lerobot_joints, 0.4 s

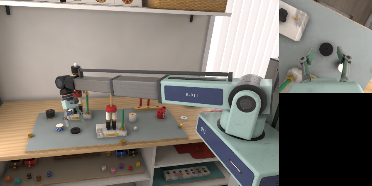R joints 42 80 216 214 7 -104 20, 649 -510 67, -21 36 -91, 88 48 -1, 69. Torso joints 698. Base. Camera 585 594 705, -23 -89 -38, -97 23 6
{"j1.pos": 42.5, "j2.pos": 80.0, "j3.pos": 215.9, "j4.pos": 214.3, "j5.pos": 7.3, "j6.pos": -103.6, "j7.pos": 19.5, "grip.pos": 71, "t1.pos": 698.1, "forward.pos": 0.0, "left.pos": 0.0, "turn_left.pos": 0.0}

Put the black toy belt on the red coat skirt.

{"j1.pos": 42.6, "j2.pos": 79.4, "j3.pos": 217.1, "j4.pos": 215.5, "j5.pos": 7.7, "j6.pos": -102.9, "j7.pos": 18.6, "grip.pos": 71, "t1.pos": 698.2, "forward.pos": 0.0, "left.pos": 0.0, "turn_left.pos": 0.0}
